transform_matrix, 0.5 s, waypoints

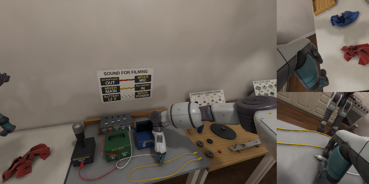R 618 -264 1, 4 -2 -100, -94 35 -4, 10, tips 24 36 133, 26 80 136, 9 54 93. L 612 417 337, 7 -25 -97, 24 -93 26, 10, tips 24 -36 133, 26 -80 136, 8 -54 93. Base. Head -14 24. Camera 203 -22 664, 89 -21 -41, -23 -97 0
right matrix: -0.347 -0.937 0.038 0.618 -0.938 0.346 -0.017 -0.264 0.003 -0.042 -0.999 0.001; gripper: 0.010; thumb: 0.024 0.036 0.133; index: 0.026 0.080 0.136; middle: 0.009 0.054 0.093
left matrix: 0.967 0.245 0.069 0.612 0.254 -0.935 -0.249 0.417 0.003 0.258 -0.966 0.337; gripper: 0.010; thumb: 0.024 -0.036 0.133; index: 0.026 -0.080 0.136; middle: 0.008 -0.054 0.093
base: 0.000 0.000 0.000
head: -0.237 0.423

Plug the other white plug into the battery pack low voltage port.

right matrix: -0.347 -0.937 0.040 0.618 -0.938 0.347 -0.017 -0.264 0.002 -0.044 -0.999 0.001; gripper: 0.002; thumb: 0.024 0.041 0.133; index: 0.027 0.071 0.135
left gripper: 0.011; middle: 0.008 -0.055 0.092
